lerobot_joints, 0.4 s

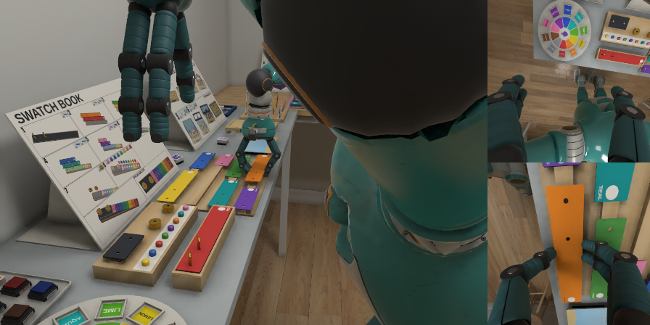R joints 89 125 -65 140 103 -71 47, 322 -374 30, 1 -1 -100, 99 -11 1, 37, tips 0 -27 145, 12 27 146, -12 26 146. L joints 169 85 -91 103 -47 116 -30, 375 250 346, 0 0 -100, 0 -100 0, 126, tips 0 75 145, 12 -74 147, -12 -74 147. Torso joints 338. Base. Camera 265 623 431, 9 -93 -36, -100 -10 0
{"right_j1.pos": 88.8, "right_j2.pos": 124.9, "right_j3.pos": -64.8, "right_j4.pos": 140.5, "right_j5.pos": 103.5, "right_j6.pos": -70.5, "right_j7.pos": 46.7, "right_grip.pos": 29, "right_thumb_x.pos": 0.0, "right_thumb_y.pos": -27.2, "right_thumb_z.pos": 144.9, "right_index_x.pos": 11.5, "right_index_y.pos": 26.6, "right_index_z.pos": 146.0, "right_middle_x.pos": -11.5, "right_middle_y.pos": 26.5, "right_middle_z.pos": 146.3, "left_j1.pos": 169.5, "left_j2.pos": 85.4, "left_j3.pos": -91.1, "left_j4.pos": 102.8, "left_j5.pos": -47.1, "left_j6.pos": 115.7, "left_j7.pos": -30.0, "left_grip.pos": 100, "left_thumb_x.pos": 0.0, "left_thumb_y.pos": 75.1, "left_thumb_z.pos": 145.4, "left_index_x.pos": 11.5, "left_index_y.pos": -74.1, "left_index_z.pos": 146.5, "left_middle_x.pos": -11.5, "left_middle_y.pos": -74.1, "left_middle_z.pos": 146.5, "t1.pos": 337.7, "forward.pos": 0.0, "left.pos": 0.0, "turn_left.pos": 0.0}

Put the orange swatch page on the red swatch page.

{"right_j1.pos": 90.1, "right_j2.pos": 125.7, "right_j3.pos": -62.9, "right_j4.pos": 139.9, "right_j5.pos": 106.4, "right_j6.pos": -72.9, "right_j7.pos": 45.7, "right_grip.pos": 17, "right_thumb_x.pos": 0.0, "right_thumb_y.pos": -10.7, "right_thumb_z.pos": 139.8, "right_index_x.pos": 11.5, "right_index_y.pos": 14.5, "right_index_z.pos": 142.8, "right_middle_x.pos": -11.5, "right_middle_y.pos": 12.9, "right_middle_z.pos": 143.1, "left_j1.pos": 169.4, "left_j2.pos": 85.4, "left_j3.pos": -91.1, "left_j4.pos": 102.8, "left_j5.pos": -47.1, "left_j6.pos": 115.7, "left_j7.pos": -30.1, "left_grip.pos": 100, "left_thumb_x.pos": 0.0, "left_thumb_y.pos": 75.1, "left_thumb_z.pos": 145.4, "left_index_x.pos": 11.5, "left_index_y.pos": -74.1, "left_index_z.pos": 146.5, "left_middle_x.pos": -11.5, "left_middle_y.pos": -74.1, "left_middle_z.pos": 146.5, "t1.pos": 337.8, "forward.pos": -0.1, "left.pos": -0.1, "turn_left.pos": 0.0}
